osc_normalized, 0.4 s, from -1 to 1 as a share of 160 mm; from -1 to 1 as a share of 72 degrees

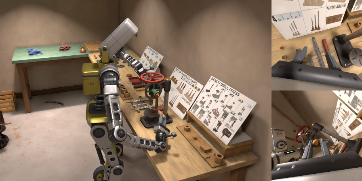R 381 -226 170, 26 83 49, 68 20 -71, 24. L 391 211 174, 51 -17 -84, -31 -95 0, 62. Base. Camera 14 -1520 1005, 13 89 -44, 99 -14 1

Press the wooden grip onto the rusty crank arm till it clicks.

[-0.020, 0.079, -0.001, -0.001, -0.008, -0.006, 1.00, 0.000, 0.000, 0.000, 0.000, 0.000, 0.000, -0.13, 0.000, 0.000, 0.000]
